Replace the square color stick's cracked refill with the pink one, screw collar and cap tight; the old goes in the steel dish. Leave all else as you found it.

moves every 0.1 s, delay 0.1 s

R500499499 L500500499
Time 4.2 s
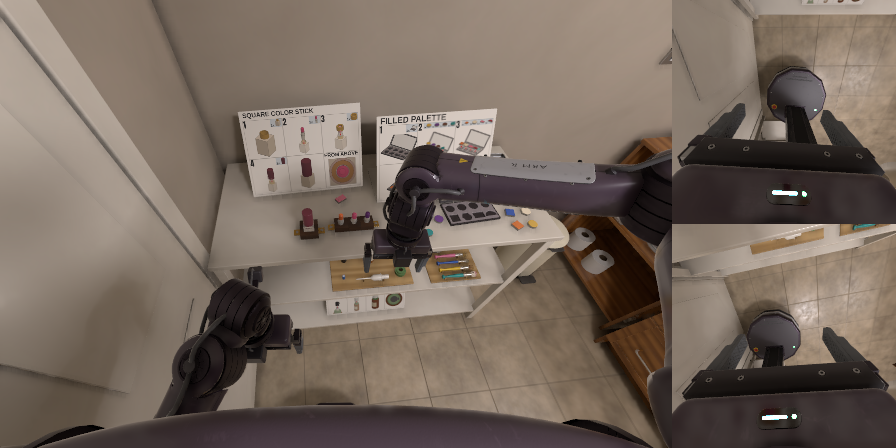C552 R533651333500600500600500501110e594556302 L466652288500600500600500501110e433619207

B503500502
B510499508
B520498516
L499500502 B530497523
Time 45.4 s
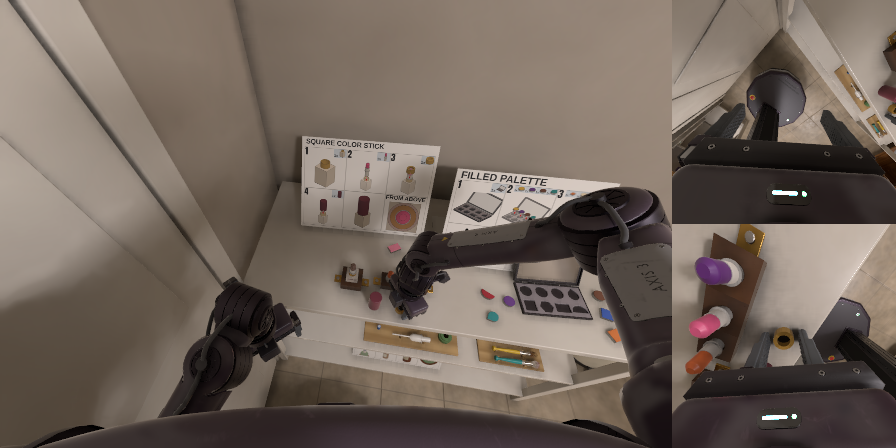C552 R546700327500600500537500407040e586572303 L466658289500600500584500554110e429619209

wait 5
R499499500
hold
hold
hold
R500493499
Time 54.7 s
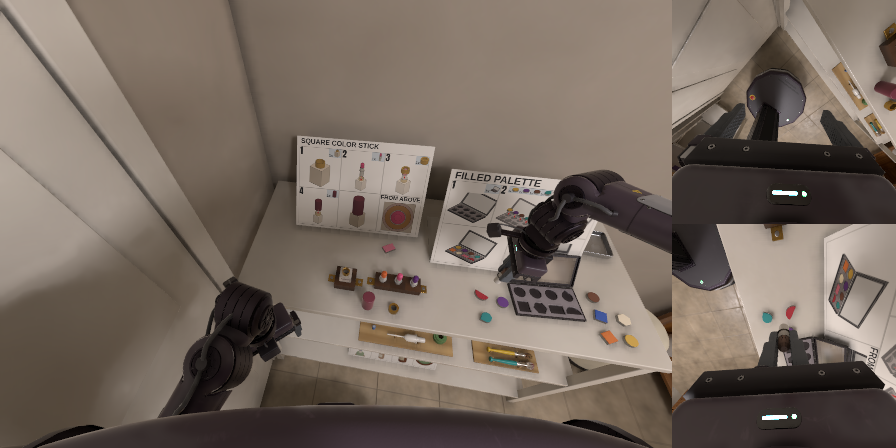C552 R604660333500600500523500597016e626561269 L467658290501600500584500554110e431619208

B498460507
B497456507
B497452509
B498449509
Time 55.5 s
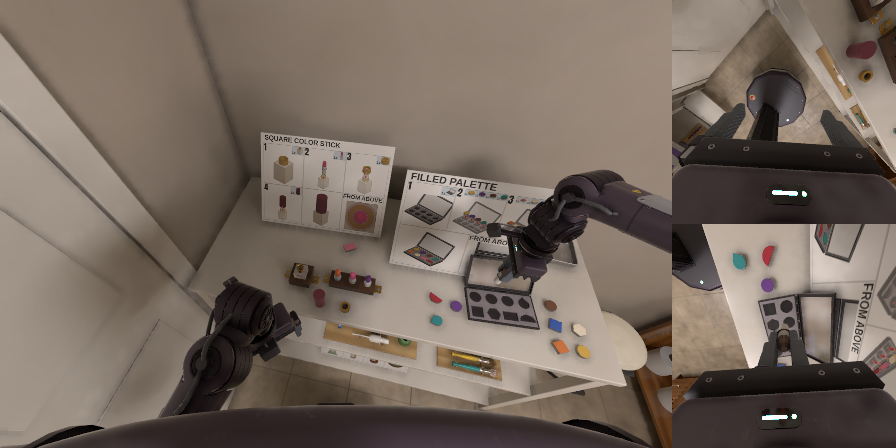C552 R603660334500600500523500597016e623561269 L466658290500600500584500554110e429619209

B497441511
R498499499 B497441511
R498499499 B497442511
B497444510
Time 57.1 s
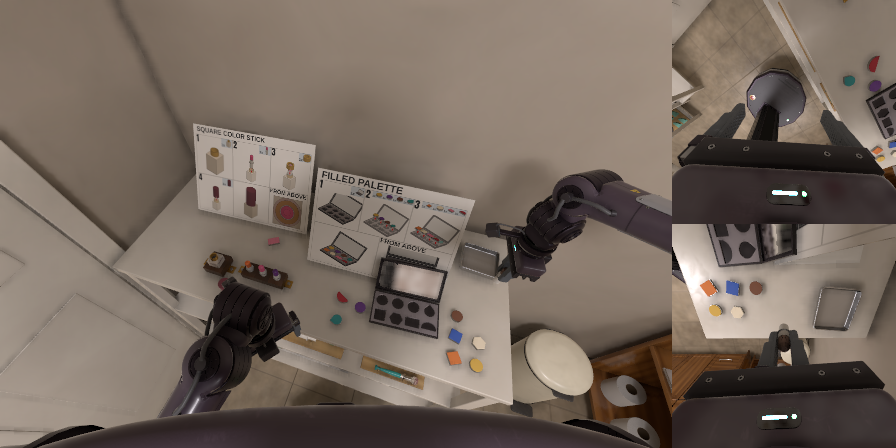C552 R602661334500600500523500597016e622561269 L465658290500600500584500554110e428619209

hold
hold
hold
hold
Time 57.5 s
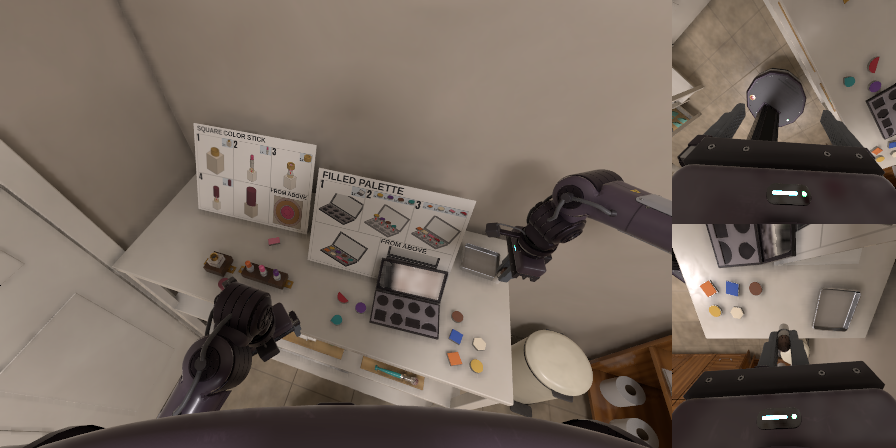C552 R603660333500600500523500597016e624561269 L466658290500600500584500554110e429619208

hold
hold
hold
hold
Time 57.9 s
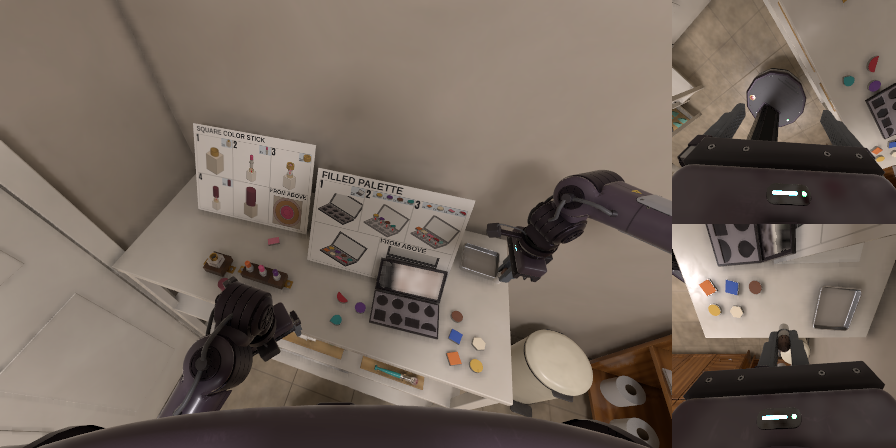C552 R603661333500600500523500597016e623561269 L466658290500600500584500554110e428619209

R502501506
R506505514
R510509524
R513511532500500499500
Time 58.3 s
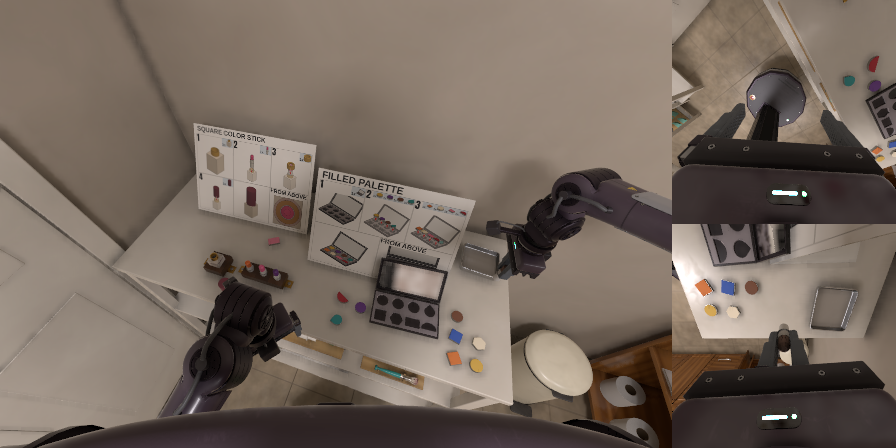C552 R605662338500600500523500597016e620563275 L466658290500600500584500554110e428619209

R514514537
R514516538
R512523531
R509529522
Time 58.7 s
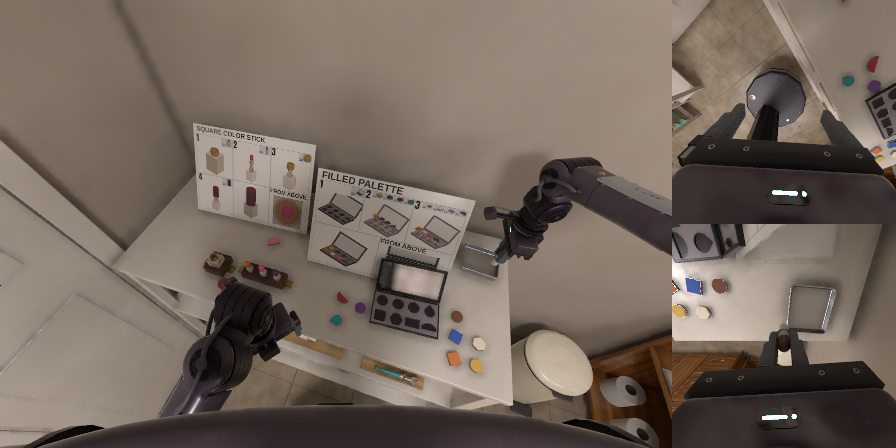C553 R611670354500600500523501597016e606569289 L466658289500600500584500554110e428619208

R505533511e457523527
R502535502e455527521
R501531499e454529514
R500524499
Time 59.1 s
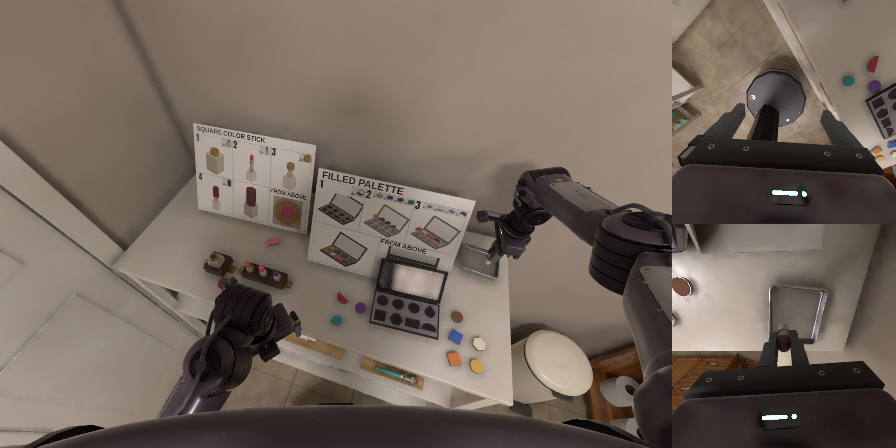C553 R614683359500600499523501597016e592577297 L466658289500600500584500554110e428619208

R499513500
R498508498500500500518
R499504496
hold
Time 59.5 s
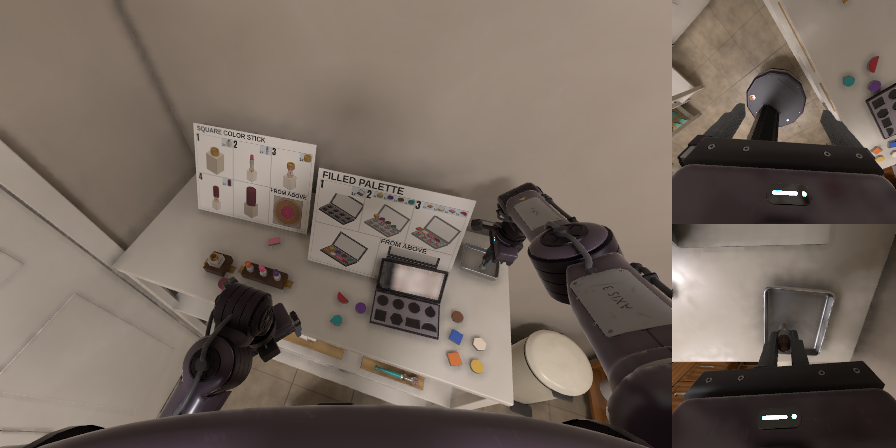C553 R614691360500600500523500597016e582585298 L466657289500600500584500554110e429619208

hold
hold
R499498498
hold
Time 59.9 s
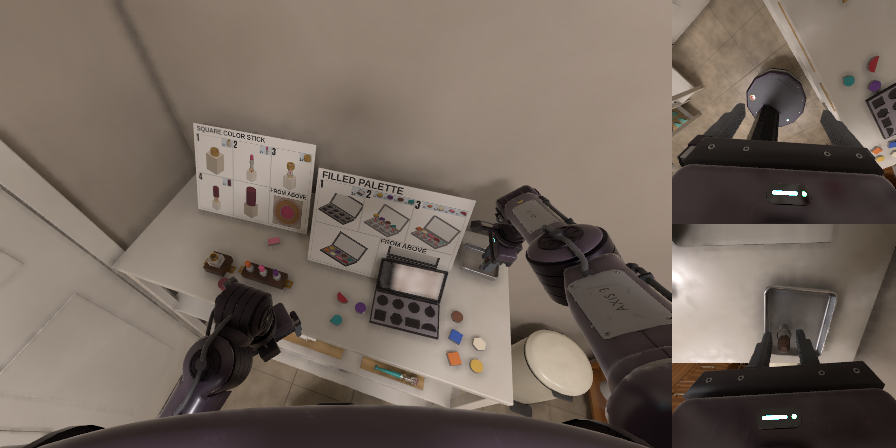C553 R614692359500600500523500597034e581586298 L466658289500600500584500554110e428619208

hold
hold
hold
R499490497e513487501
R499481497
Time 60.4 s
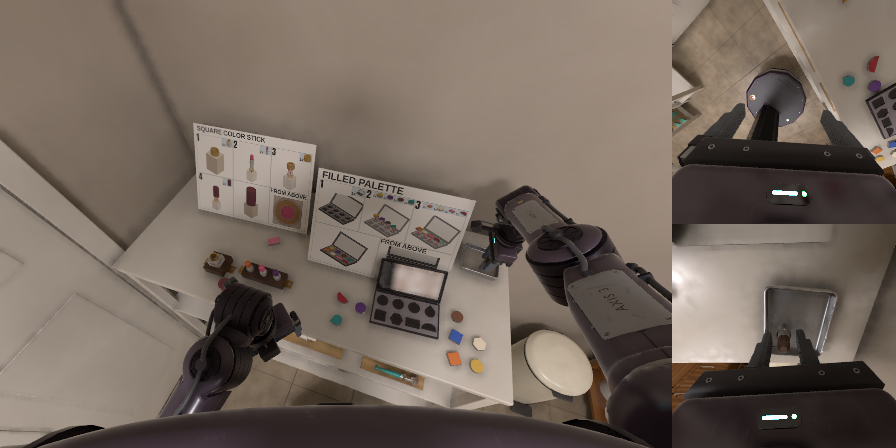C552 R614692359500600500523500597034e581586298 L466657289500600500584500554110e428619208

R499469498
R497461496
R495455490500497500500
R490457482500492500500
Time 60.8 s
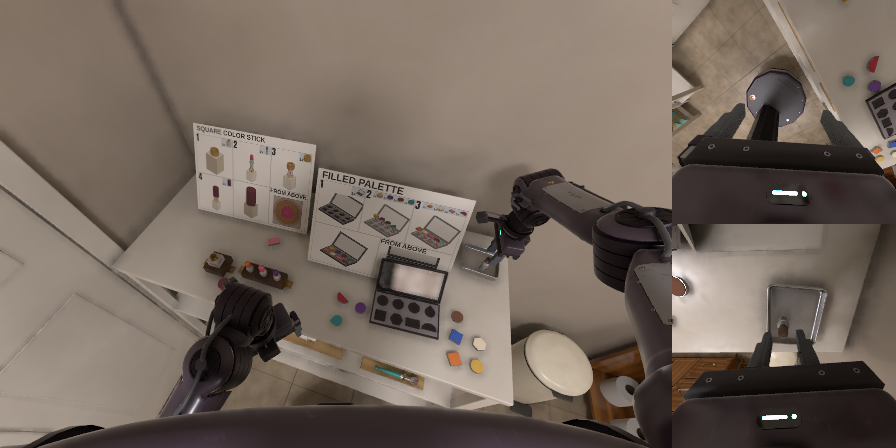C553 R614678359500600500522500597034e602568293 L466657289500600500584500554110e428619208

R482471469500485500500
R475487457499480500500
R473494452499477501500
R472495452499475501500
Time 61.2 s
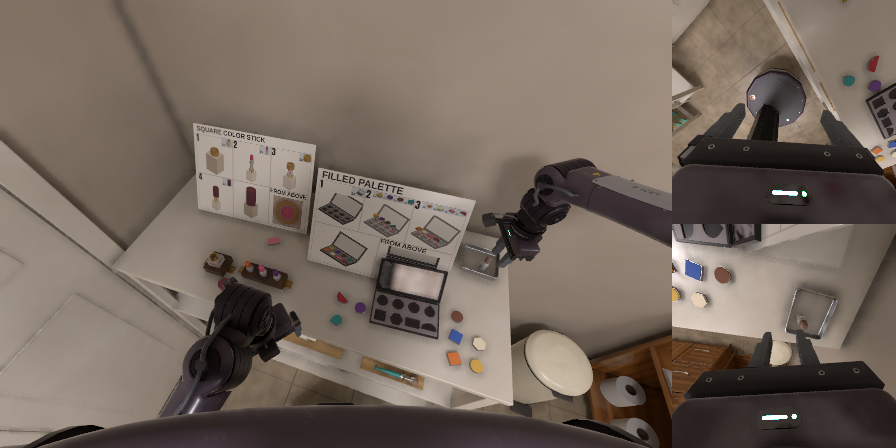C552 R608667347501600500502499600034e615561283 L466657289500600500584500554110e428619208

R469496454499470500500
R466496459500463500500
R465497472499454501500
R464498485499448501500
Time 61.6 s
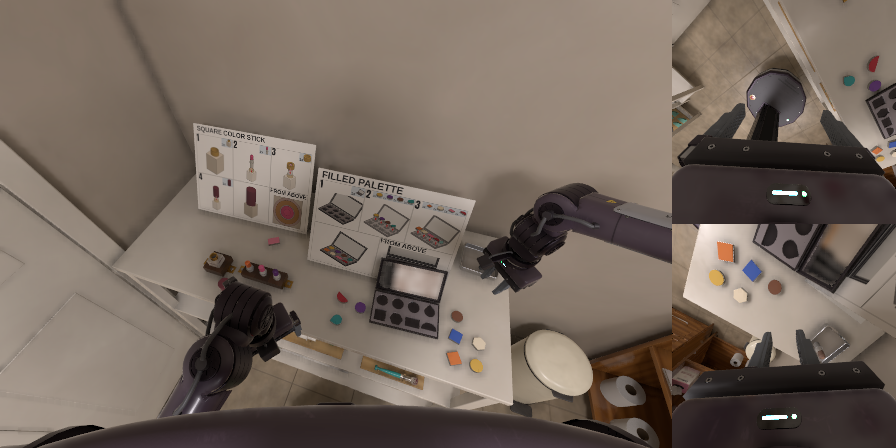C552 R595665328501600501457500590034e623558271 L466657290500600500584500554110e428619209

R464499494499446500500
R466500498500446500500
R467500500500446500500
R467499501500446500500e485498523
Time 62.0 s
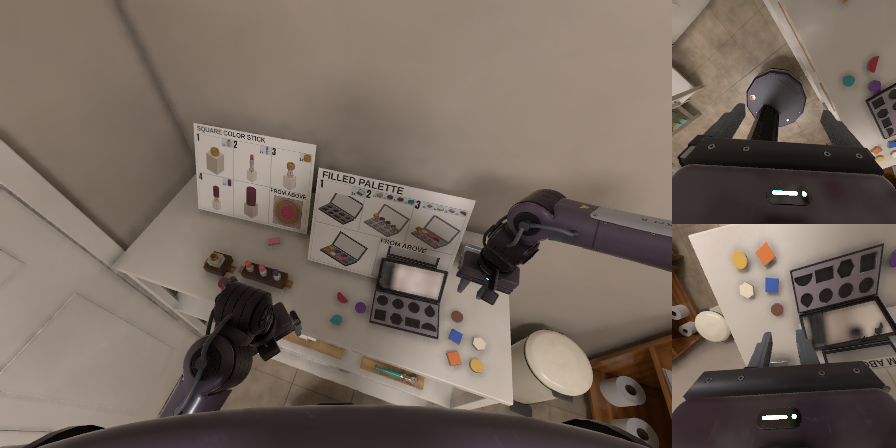C552 R578665324500600500402500520034e619558277 L466658290500600499584500554110e429619209

R469499506500445500500e482496526
R471500511500445500500e480494527
R473501516500446500500
R474500519500446500500
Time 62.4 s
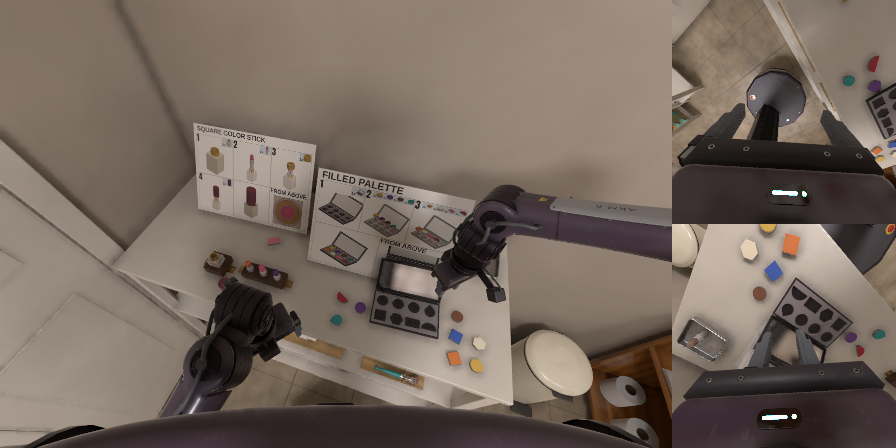C552 R566665327500600500414500448034e613556286 L466657290500600500584500554110e429619209

R475501519500447500500
R476500519500449500500
R480500515500457500500
R484500512500466500500
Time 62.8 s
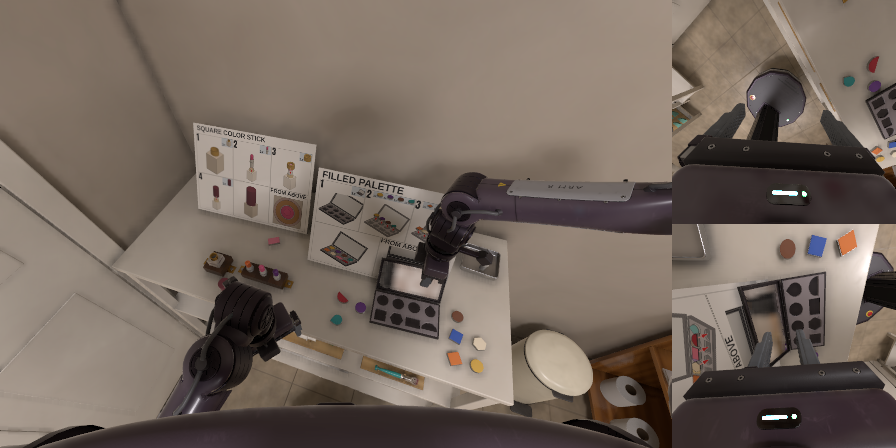C553 R555666336500600500479500402034e602554296 L466657289500600500584500554110e429619209

R489500508500476500500
R493499505500485500500
R497499501500493500500
hold
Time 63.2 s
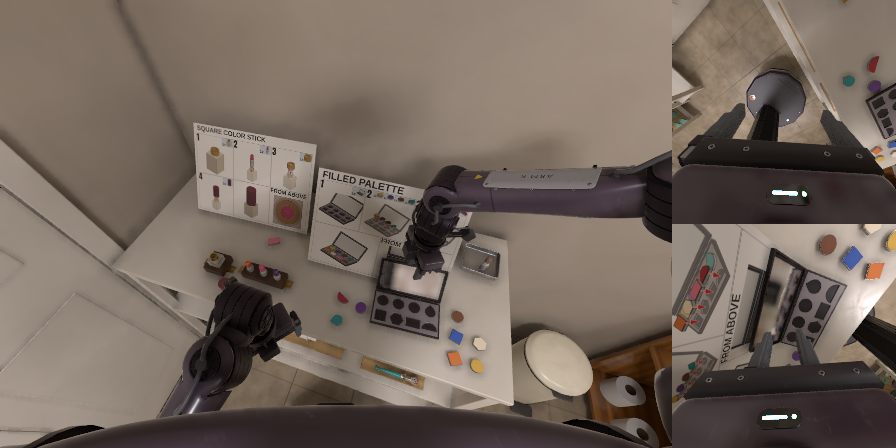C552 R550666340501600500518500402034e596553301 L466657289500600500584500554110e429619209

hold
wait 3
R500500499
hold
hold
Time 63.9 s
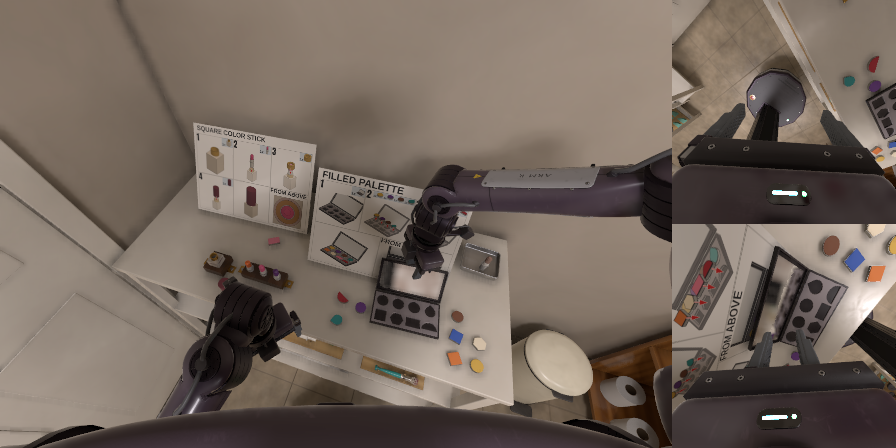C552 R550666340501600500520500402034e595553301 L466657289500600500584500554110e429619209

hold
B500502500
B500507499
B501514497
B502522496
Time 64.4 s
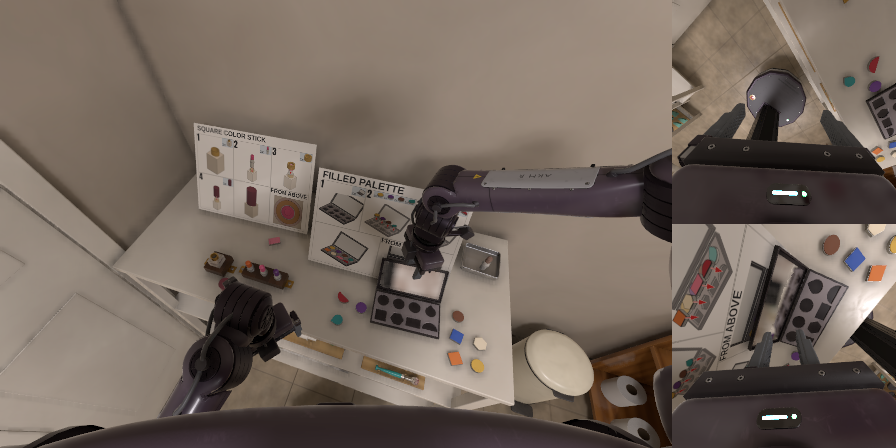C552 R550666340500600500520500402034e594553301 L466657289500600500584500554110e428619209

B502529495
R497499499 B502536494
B502542493
B503547492
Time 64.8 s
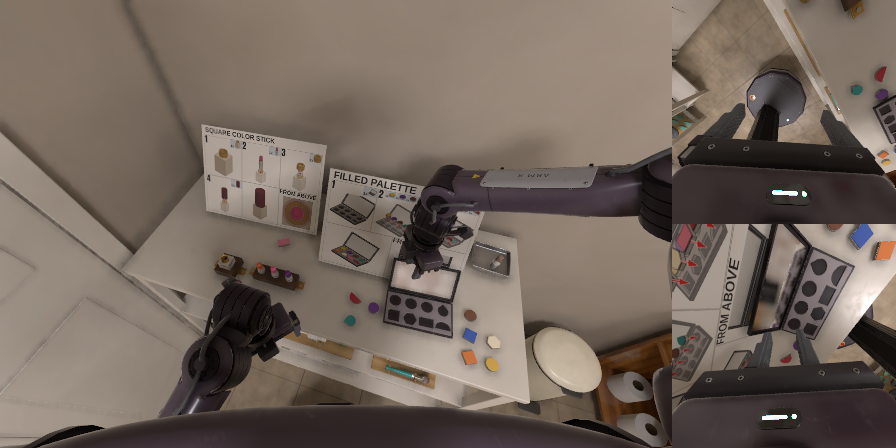C553 R549666340500600500520500402034e594553301 L466657289500600500584500554110e428619208

B503551491
B503556490
B504560489
B504562489
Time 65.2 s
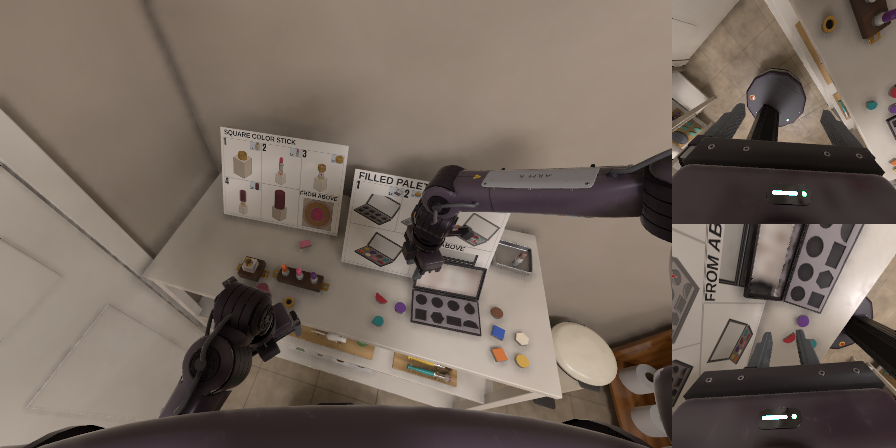C552 R550666340500600500520500402034e591553301 L466657289500600500584500554110e424619209

B504564489
B504565489
B505565489
B504565489
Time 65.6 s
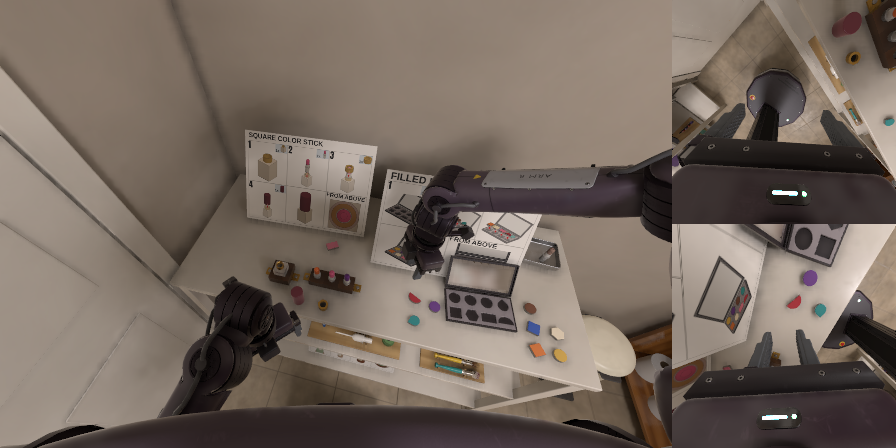C552 R550666340501600500520500402034e592553301 L466657289500600500584500554110e425619209

B504563489
B504561489
B504557490
B503553490
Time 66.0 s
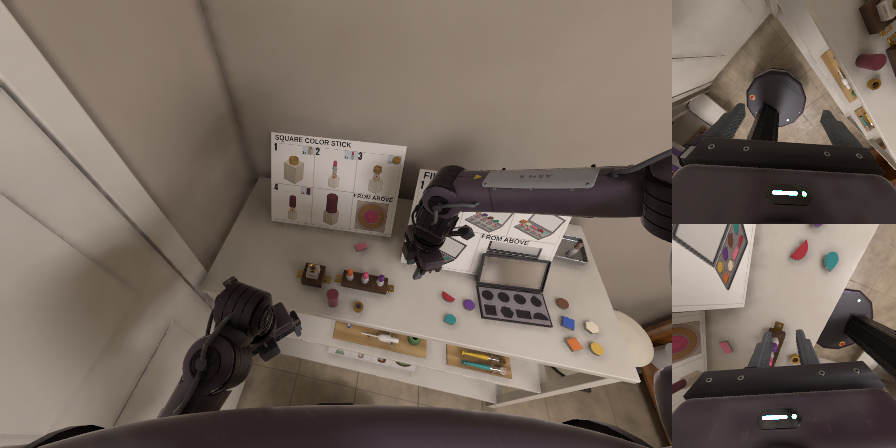C552 R550666340501600500520500402034e596553301 L466657289500600500584500554110e429619209

B503548491
B503543492
B502537494
B502531495
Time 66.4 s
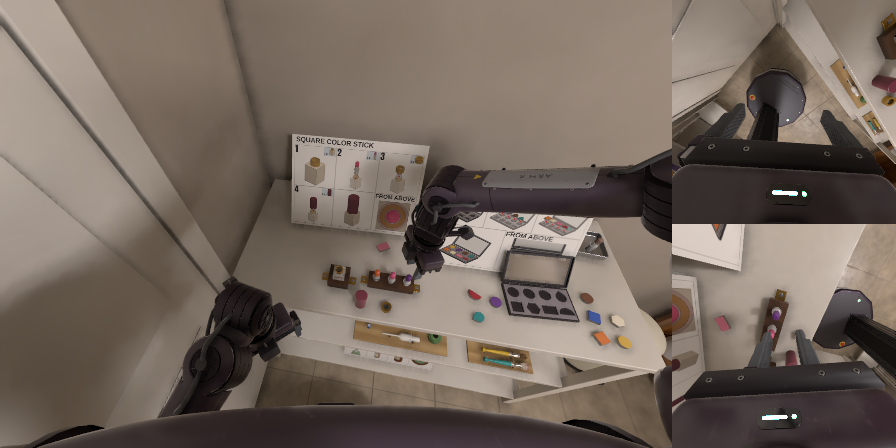C552 R551666340501600500520500402034e596553301 L467657289501600500584500554110e430619209

B501524496
B501517497
B501510498
hold
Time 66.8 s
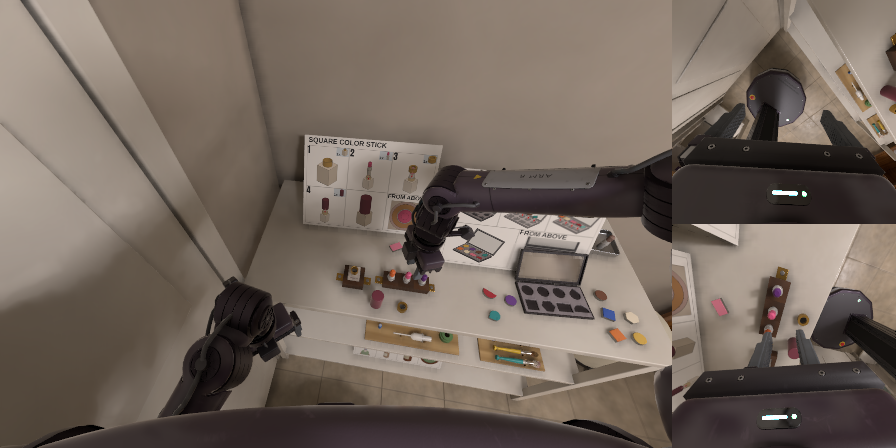C552 R551666340501600500520500402034e597553301 L467657289501600500584500554110e429619209

hold
hold
hold
hold
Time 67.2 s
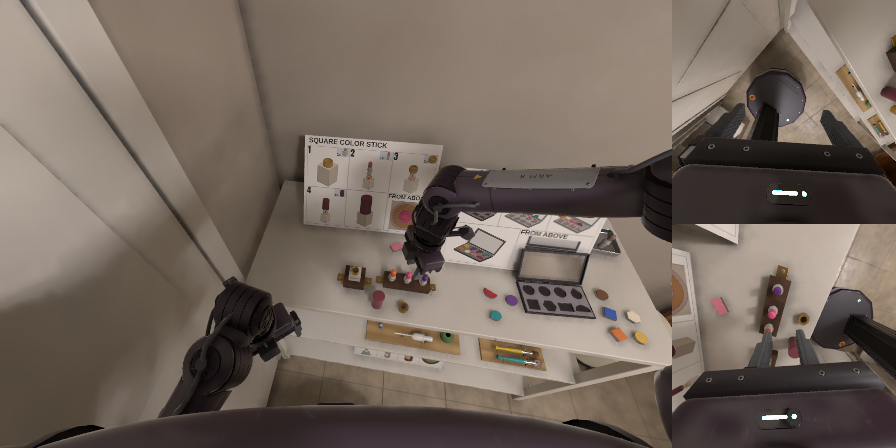C553 R550666340500600500520500402034e595553301 L466657289500600500584500554110e428619208

hold
R501503506500500500495
R504508513500500500493
R505517514
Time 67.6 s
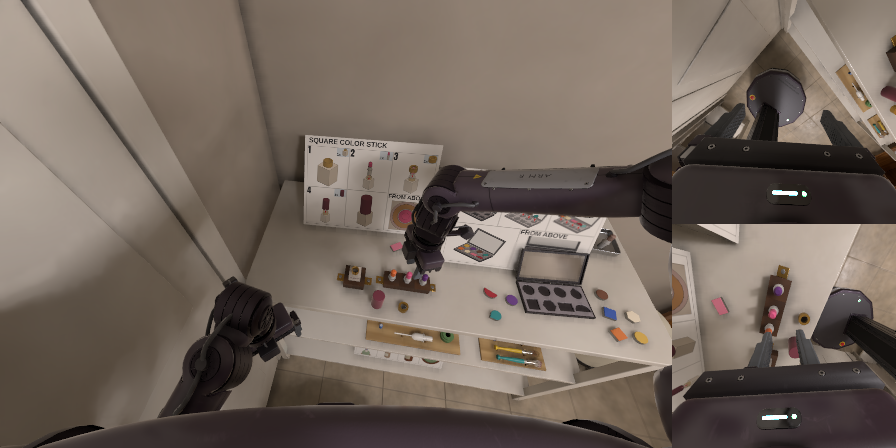C552 R551668343500600500520500402034e594554302 L466657289500600500584500554110e429619209

R503525511
R501532505
R500534501
R500531498
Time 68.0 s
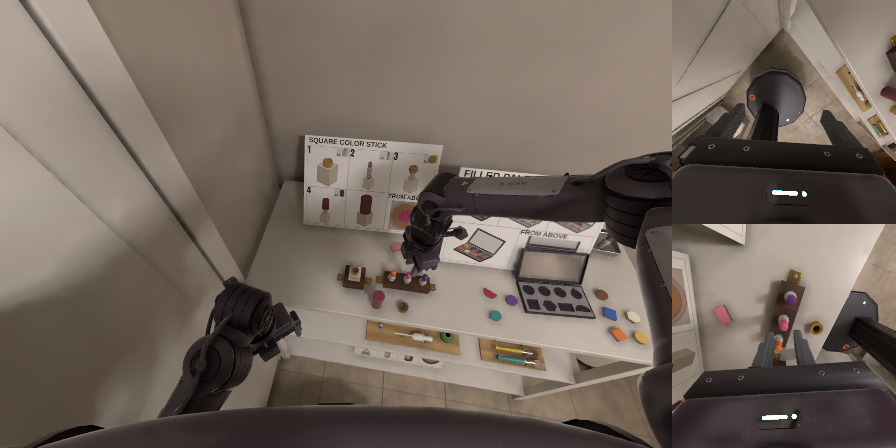C553 R552678346500600499520499402027e589560304 L466657289500600500584500554110e429619208

R500525498
R500517499
R500510499
R499504499
